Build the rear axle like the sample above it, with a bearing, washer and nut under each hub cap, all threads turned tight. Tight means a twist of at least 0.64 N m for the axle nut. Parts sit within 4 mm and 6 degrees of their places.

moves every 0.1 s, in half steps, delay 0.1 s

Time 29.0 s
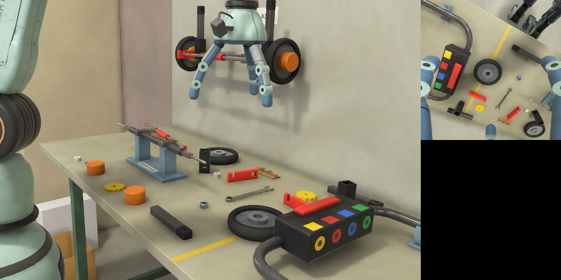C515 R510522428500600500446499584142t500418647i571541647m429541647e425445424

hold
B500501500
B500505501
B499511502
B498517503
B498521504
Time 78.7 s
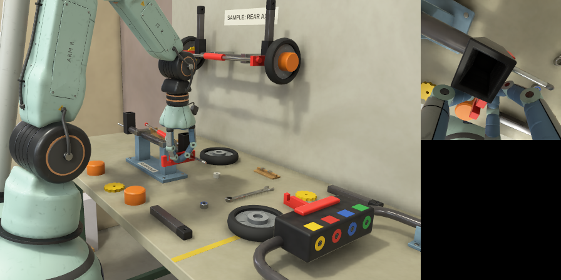C515 R476577502499600506554505416005t500484646i507506645m496506645e434460445

Rt500496500i503502500m497502500
Rt500490499i510505500m486506500
Rt500486499i513506501m484507500
Rt500492500m485505501
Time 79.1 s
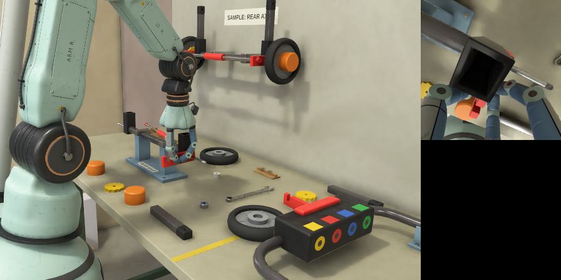C515 R476577502499600506554505416020t500476646i513509645m489510646e434460445

Rt500499500i508503501
hold
R500498500t500503500
R500480500m499500500
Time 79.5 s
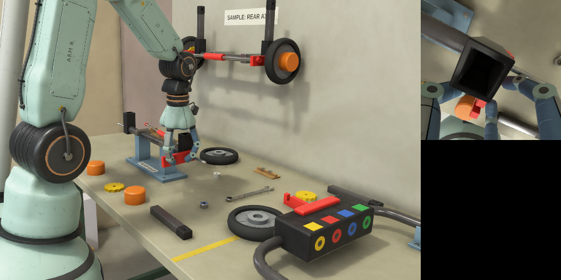C515 R476577502499600506554505416038t500471646i522513646m478513647e434460445

R500460500
R501454499
R501460499
R500478500
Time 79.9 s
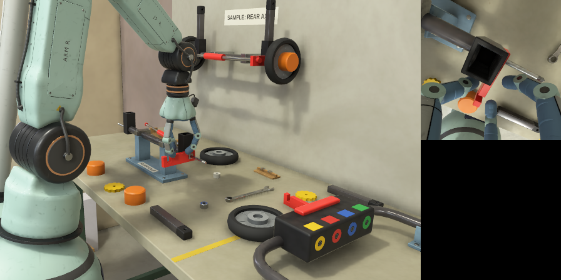C515 R477569501499600506554505416037t500473646i523513646m477513647e430459441

R500494500
hold
R500500500
R500496497499498499500t500498500i502501500m498501500
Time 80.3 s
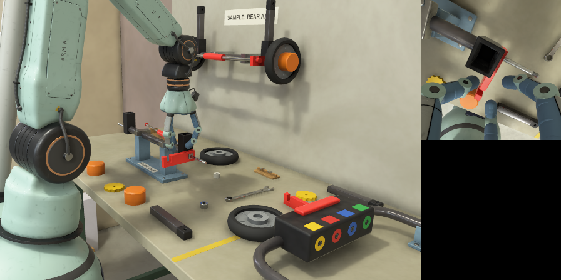C515 R477567501499600506554505416037t500473646i523513646m477513647e430459441

R507478484499490499500
R516458474499480499500
R539442485499470499500
R558434505499462499500
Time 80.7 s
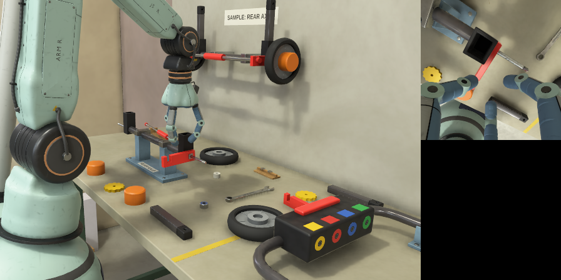C515 R479561498500600505563504423041t500471646i525514646m475514647e427459438

R572436526497458497500
R576444541497458497500
R573466554497454497500
R564494560497450497500
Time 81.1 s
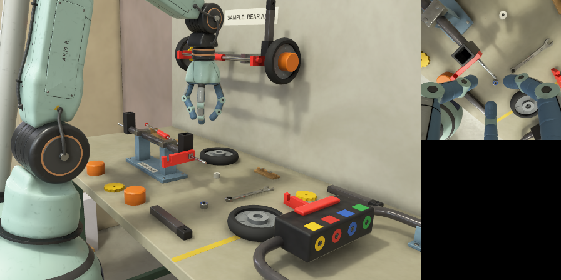C515 R495547505499600504585503447042t500471646i525514646m475515647e433460444

R547532564497450497500
R527566561499452499500
R513586556499456499500
R504592551500460497500
